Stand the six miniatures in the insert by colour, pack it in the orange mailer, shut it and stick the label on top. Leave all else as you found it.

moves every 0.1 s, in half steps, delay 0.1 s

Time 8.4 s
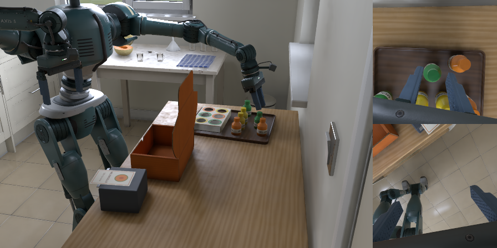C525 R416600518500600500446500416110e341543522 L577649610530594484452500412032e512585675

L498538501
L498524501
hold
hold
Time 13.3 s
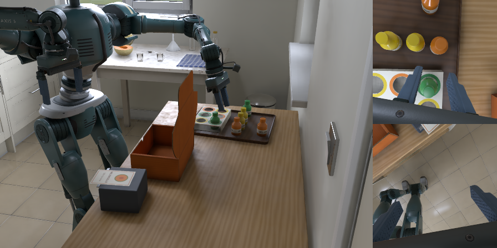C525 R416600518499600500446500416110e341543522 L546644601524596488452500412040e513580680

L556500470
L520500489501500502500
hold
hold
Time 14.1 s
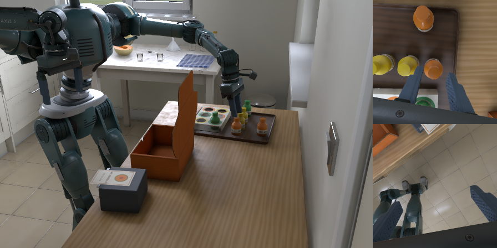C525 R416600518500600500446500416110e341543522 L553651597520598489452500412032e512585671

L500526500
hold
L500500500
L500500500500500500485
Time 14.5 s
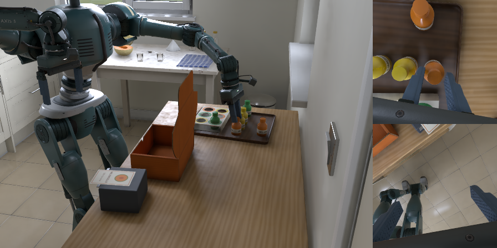C525 R416600518500600500446500416110e341543522 L553654597520597489452500412032e511586670

hold
L500500500
hold
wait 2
L500464500e502478506
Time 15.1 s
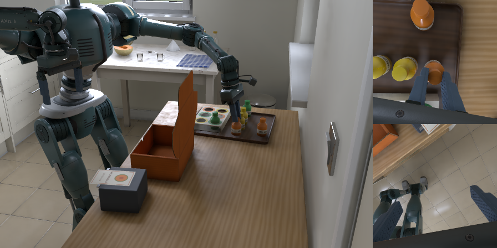C525 R416600518500600500446500416110e341543522 L553654597520597489452500412021e511586670

L500430500e505460506
L500410500e505454506
L497418505
L486434521
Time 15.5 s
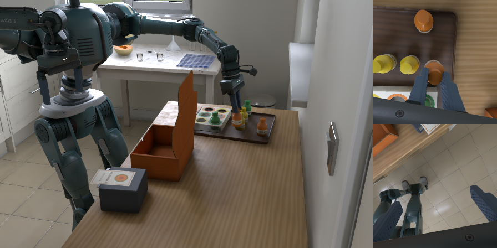C525 R416600518500600500446500416110e341543522 L553640597520597489452500412021e512578672

L475454542
L461476566
L452494581
L449504586e487496598
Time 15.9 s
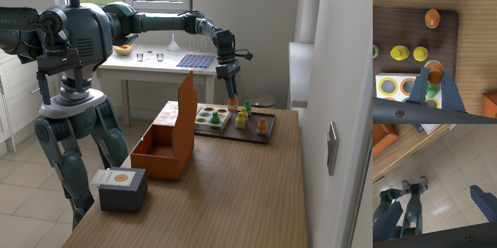C525 R416600518500600500446500416110e341543522 L546632608520597489452500412021e512575688

L452510581e484496588
L466522556
L481538531
L492552512
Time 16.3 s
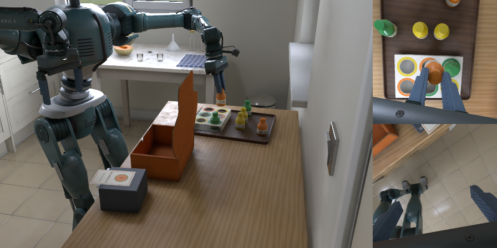C525 R416599518500600500446500416110e341543522 L538635622520597489452500412021e510576702

L498554504
L500534500
hold
hold
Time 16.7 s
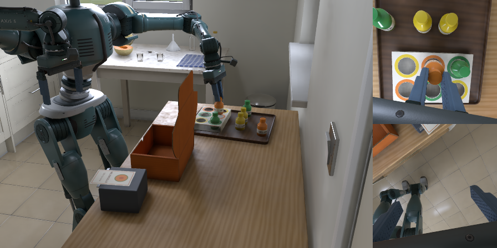C525 R416600518500600500446500416110e341543522 L538644623520597489452500412021e510579702

L500500500
L500502500
L500510500
L500520500
L500532500
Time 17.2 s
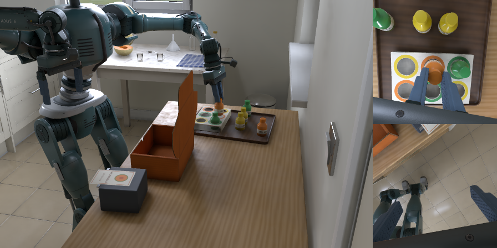C525 R416600518500600500446500416110e341543522 L537645623519598489452500412021e510580701

L502538499
L501534502
L501524502500500500519
L500514500
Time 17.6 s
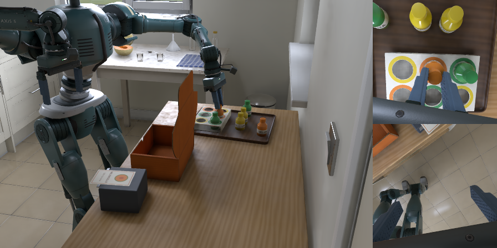C525 R416600518499600500446500416110e341543522 L538652623519598489452500412021e510583701

hold
hold
hold
hold
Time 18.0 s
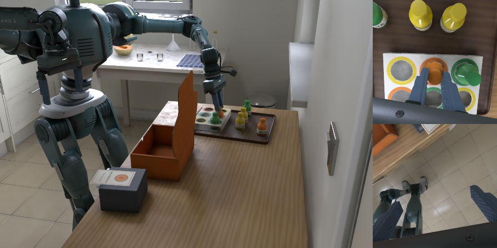C525 R416600518500600500446500416110e341543522 L538653623520598490452500412027e510583700

hold
hold
hold
hold
L501474502
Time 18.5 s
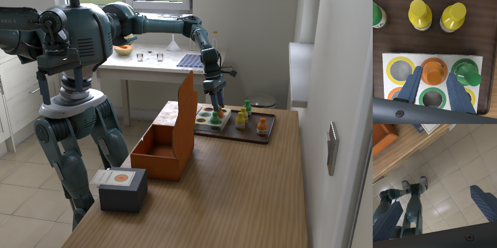C525 R416600518500600500446500416110e341543522 L538654623519598490452500412040e510583700

L506450501e501474504
L526452500
L547472498
L567486497
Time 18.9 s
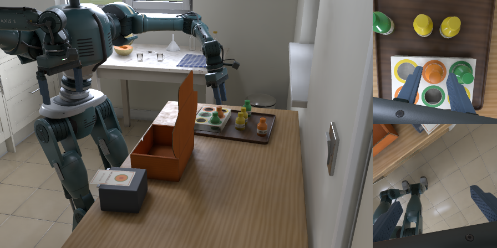C525 R416600518500600500446500416110e341543522 L543645623519598489452500412040e510580700

L580496497
L586500497
L580500497499500498500
L550500498
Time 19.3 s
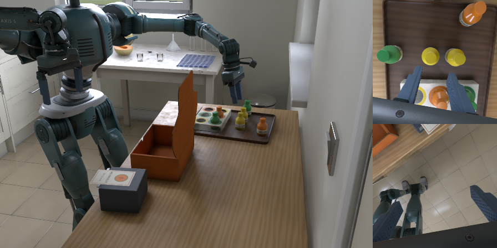C525 R416600518500600500446500416110e341543522 L560644622519598489452500412040e512581692

L517500499
hold
hold
L500520500
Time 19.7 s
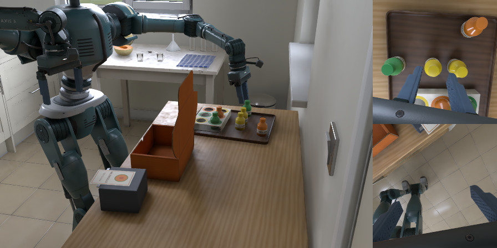C525 R416600518500600500446500416110e341543522 L562644622520597489452500412040e512581691

L502538499500500500492
L500548500e501512492
L502542499
L500526500
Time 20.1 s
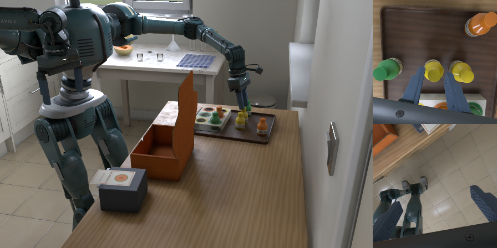C525 R416600518500600500446500416110e341543522 L562653622520597489452500412032e512584690

hold
hold
L500500500500500500485
hold
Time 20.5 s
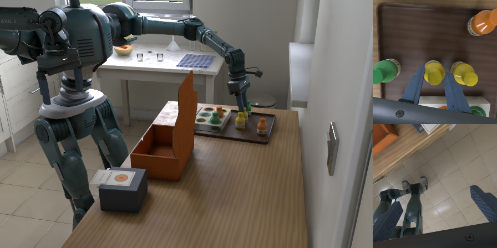C525 R416600518500600500446500416110e341543522 L562654622520597489452500412029e512584690

hold
hold
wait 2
L498462501
L495430504
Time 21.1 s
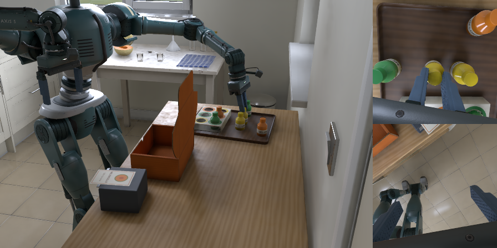C525 R416600518500600500446500416110e341543522 L562654622520597489452500412021e512583690

L477428516
L455454534
L435478550
L423496561
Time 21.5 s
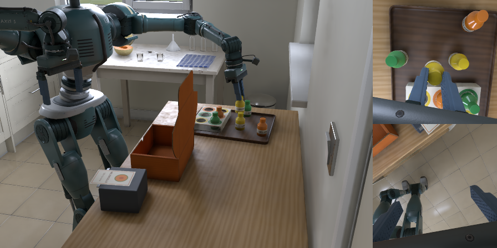C525 R416600518499600500446500416110e341543522 L556641627520597489452500412021e510579702

L429512555e476492569
L445522540e479496551
L471516521
hold
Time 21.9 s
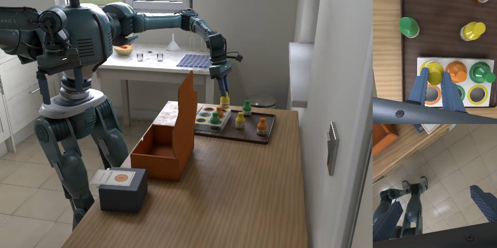C525 R416600518500600500446500416110e341543522 L543644637520597489452500412021e505578713

L500500500
hold
L499502498
L500510500
L500520500
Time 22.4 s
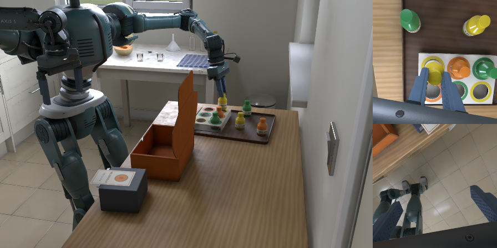C525 R416600518500600500446500416110e341543522 L542644637520597489452500412021e505579713

L500532500
L500538500
L500534500
L500526500500498500519
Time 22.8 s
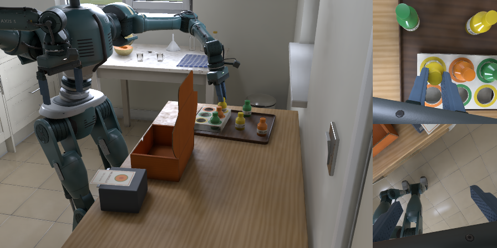C525 R416600518500600500446500416110e341543522 L542651637520597489452500412021e506581712

hold
L500504500500500500500
hold
hold
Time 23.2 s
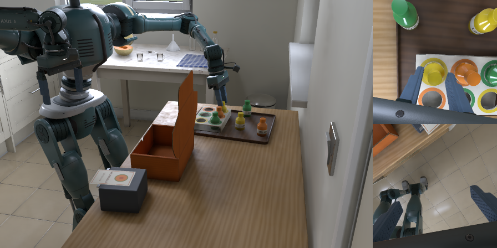C525 R416600518500600500446500416110e341543522 L542654637520597489452500412040e506582712

hold
L501472502
L507448502
L529452504
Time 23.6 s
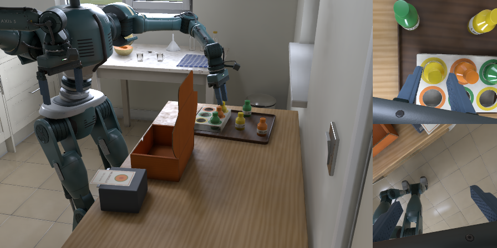C525 R416600518500600500446500416110e341543522 L543648637520597489452500412040e506580713

L554472510
L575488513
L587496514
L588500513
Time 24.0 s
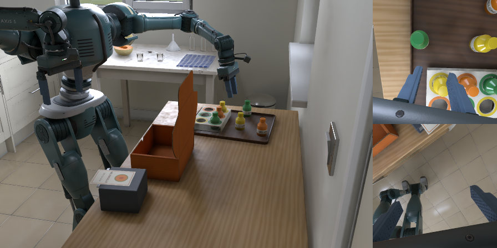C525 R416600518500600500446500416110e341543522 L557645640519598489452500412040e507580709

L584500514e514500463
L553500508e508494475
Le504498489
hold
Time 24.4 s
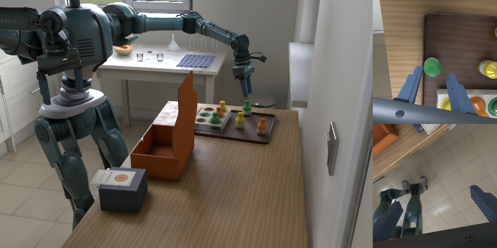C525 R416599518500600500446500416110e341543522 L569644641519598489452500412040e509580703

L498500501
L501504502
L501518502
L500536500500500500492
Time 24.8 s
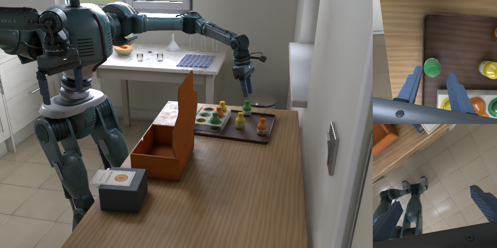C525 R416600518500600500446500416110e341543522 L569646641520597489452500412040e509580703

L498546501
L500542500
L500526500
hold
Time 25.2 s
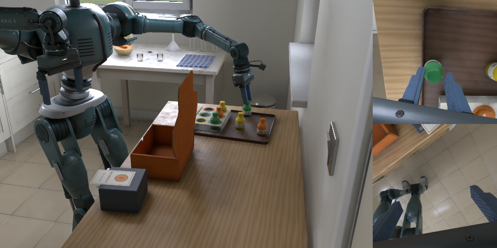C525 R416600518500600500446500416110e341543522 L569654642520597489452500412032e509584702

hold
L500500500500500500485
hold
hold
hold
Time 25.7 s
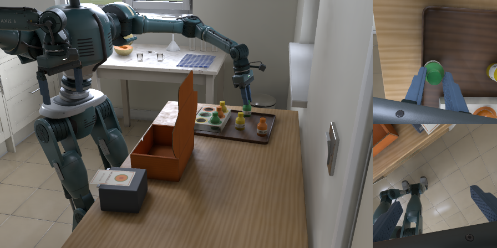C525 R416600518500600500446500416110e341543522 L569654642520597489452500412022e509584702

hold
hold
L498462501
L498424501
L499406498e499458511
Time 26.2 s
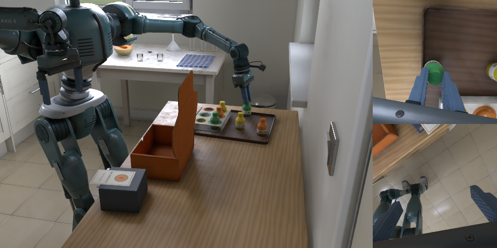C525 R416600518499600500446500416110e341543522 L569649642520597489452500412021e509581704

L490414498
L466438489
L438464481
L414484474
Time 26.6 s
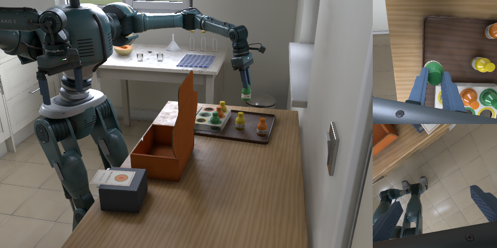C525 R416600518499600500446500416110e341543522 L564634640520597489453500412021e508575707

L401494467
L397500466
L397502466
L395502467
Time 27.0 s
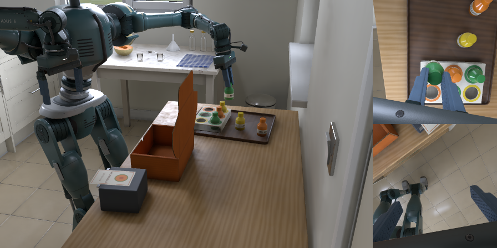C525 R416600518499600500446500416110e341543522 L543632633520597489453500412021e507575710

L402504469e502492493
L427518477e505498488
L457536486
L481554492
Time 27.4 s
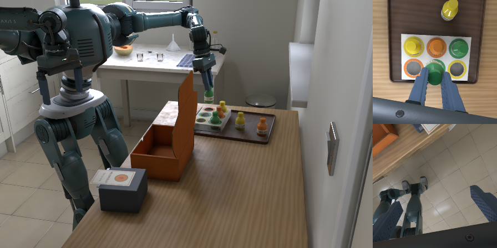C525 R416599518500600500446500416110e341543522 L525635628520597489453500412021e507576709

L495558497
L500536500
hold
L500500500
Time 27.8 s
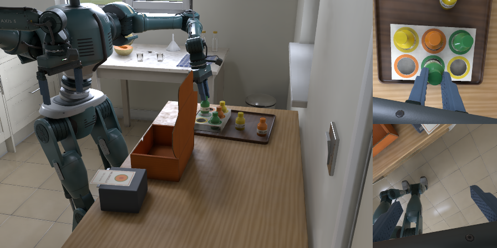C525 R416600518499600500446500416110e341543522 L524644627520597489452500412021e508579708

hold
L500502500
L502510499
L502520499
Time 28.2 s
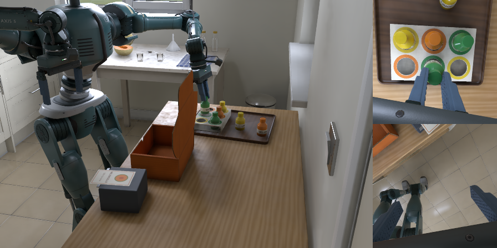C525 R416600518500600500446500416110e341543522 L524645627520597489452500412021e508579708

L502532499
L501536502
L500532500
L500522500500500500519
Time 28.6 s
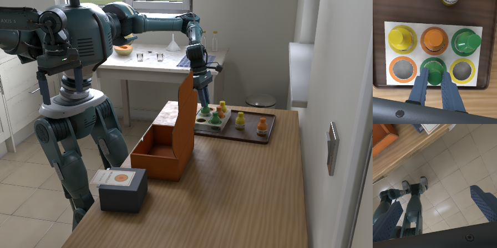C525 R416600518500600500446500416110e341543522 L524652627520597489452500412021e508582707

L500512500
hold
hold
hold
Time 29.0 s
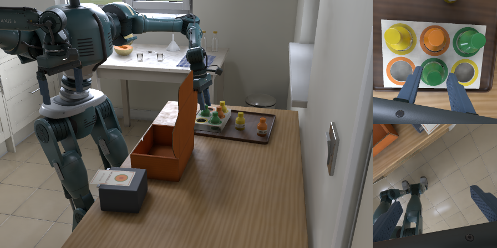C525 R416600518500600500446500416110e341543522 L524653627520597489452500412040e508583707

hold
L502472499
L507448496e501476502
L529452484e507476484
L552474473
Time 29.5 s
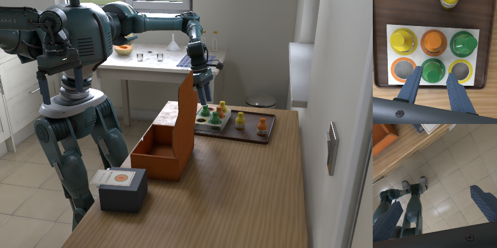C525 R416600518500600500446500416110e341543522 L527646626520597489453500412040e508579706

L570490463
L579496458
L583500456
L584500454
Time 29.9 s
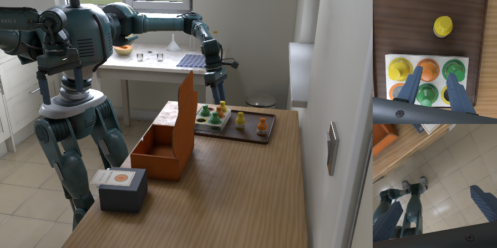C525 R416599518500600500446500416110e341543522 L543644617519598489452500412040e511580695

L584500454e510500427
L578500459
L549500475
L516502492
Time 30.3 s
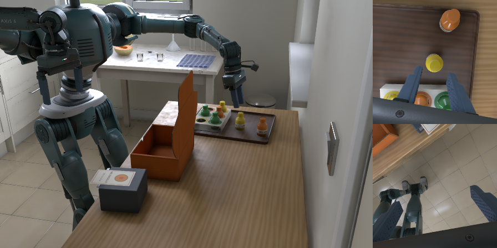C525 R416600518500600500446500416110e341543522 L558644609519598489452500412040e513580681

L503500500
hold
L500504500
L500520497
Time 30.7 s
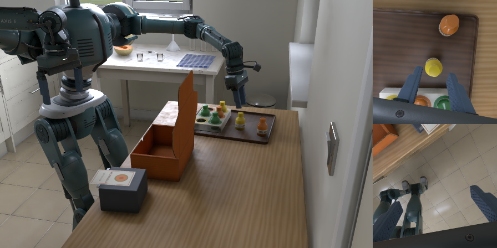C525 R416600518500600500446500416110e341543522 L558645609520597489452500412040e513581681

L500536497500500500492
L500544497
L500542500
L500526500
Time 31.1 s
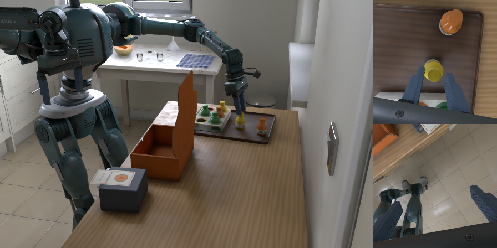C525 R416600518500600500446500416110e341543522 L558653609519598489452500412032e512585680

L500510500
hold
L500500500500500500485
hold
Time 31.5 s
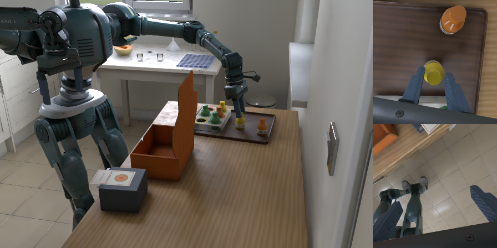C525 R416600518500600500446500416110e341543522 L558654609520597489452500412024e512585679

hold
hold
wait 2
L500464500
L498430501
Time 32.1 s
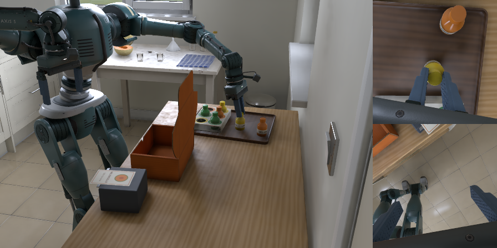C525 R416600518499600500446500416110e341543522 L558652609519598489452500412021e512584680

L498412501e503456510
L496420501e500460510
L478434502e501468517
L455454506e499478527
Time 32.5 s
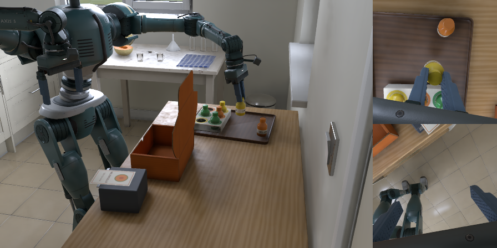C525 R416599518500600500446500416110e341543522 L556635609520597489452500412021e513576683

L430476509e498484533
L410492509
L401500511
L401502511
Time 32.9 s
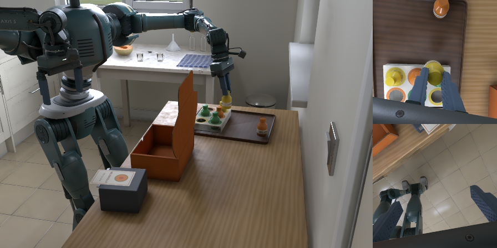C525 R416600518500600500446500416110e341543522 L539632611520597489453500412021e512574691

L402504510
L410510509
L437524505e499504508
L467538504e500508500
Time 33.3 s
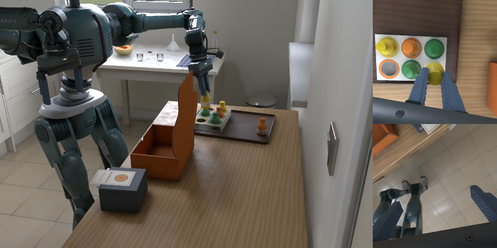C525 R416599518500600500446500416110e341543522 L521634613520597489453500412021e511575694

L487550500
L497552500
L500534500
hold
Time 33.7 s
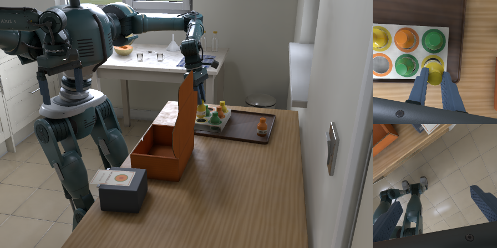C525 R416600518499600500446500416110e341543522 L519644613519598489452500412021e512579694

L500500500
hold
L502500499
L502510499
L502522499
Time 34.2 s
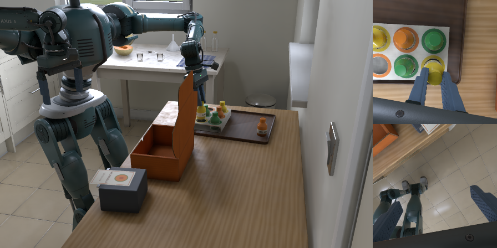C525 R416600518500600500446500416110e341543522 L519645613519597489452500412021e512579693

L502532499
L500538500
L499532498
L499522498500500500519
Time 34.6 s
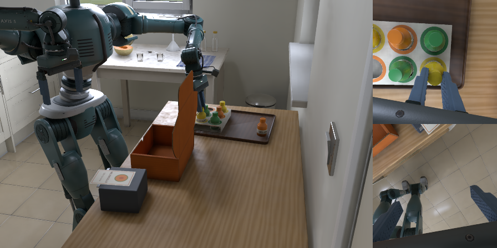C525 R416600518500600500446500416110e341543522 L519652613519598489452500412021e511583693

L500512500
hold
hold
hold
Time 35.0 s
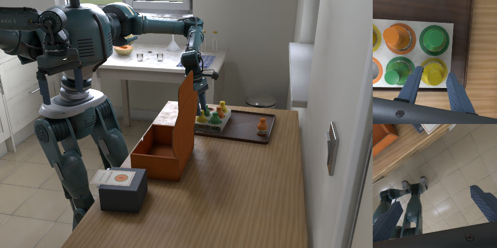C525 R416600518500600500446500416110e341543522 L519653613519598489452500412040e511583692

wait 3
L504470499
L515444496499500498500
L547450485496500493500e502476493
L581476475495500488500e503486482
